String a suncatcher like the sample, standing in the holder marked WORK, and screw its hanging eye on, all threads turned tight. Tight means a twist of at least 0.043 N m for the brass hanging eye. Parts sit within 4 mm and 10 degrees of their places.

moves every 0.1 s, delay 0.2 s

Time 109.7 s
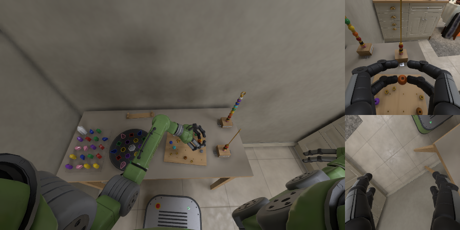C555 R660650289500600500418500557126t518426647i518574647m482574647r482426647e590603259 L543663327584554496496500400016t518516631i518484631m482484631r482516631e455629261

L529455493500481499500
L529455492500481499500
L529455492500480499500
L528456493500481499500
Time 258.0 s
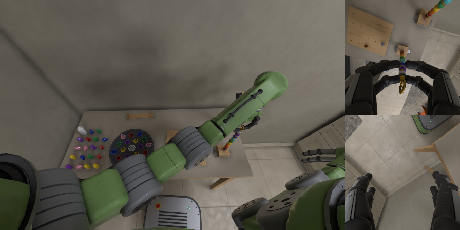C555 R660651289500600500418500557126t518426647i518574647m482574647r482426647e589602259 L574637330500600500600500504006t518511631i518489631m482488631r482512631e512596289

L500499498500514499500t500508500i500493500m500499496r500501496
Lm500498496r500502496
L498498499500500500500m500497498r500502498
Lm500497500r500502499
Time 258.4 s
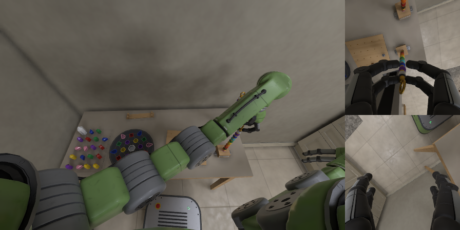C555 R660651289500600500418500557126t518426647i518574647m482574647r482426647e589602259 L575637330500600500595500468017t518517631i518484631m482487629r482514629e512597289

Li500499500m500497501r500503501
L496499498500486500500m500497503r500503503
L492499499500463500500r500503503
L490500498500447500500e495502499
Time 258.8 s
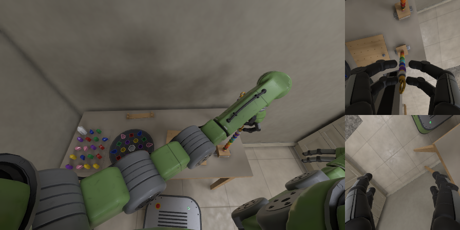C555 R660651289500600500418500557126t518426647i518574647m482574647r482426647e589602259 L575636330500600500595500470021t518519631i518482631m482483628r482516628e513596289

Re502501501 L489499497500441500500e494503498
L490499495500440500500
L491499493500440500500
L493500491500440500500
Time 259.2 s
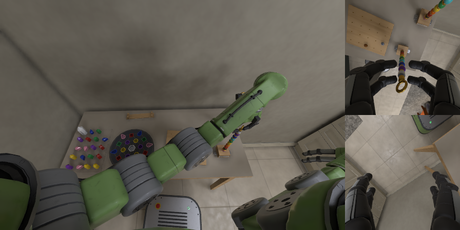C555 R660651289500600500418500557126t518426647i518574647m482574647r482426647e589603259 L572637329500600500593500536022t518519631i518481631m482482630r482518631e510598289

L495499491500441500500
L496499490499441500500
L498499490499440499500
L501499490500440500500
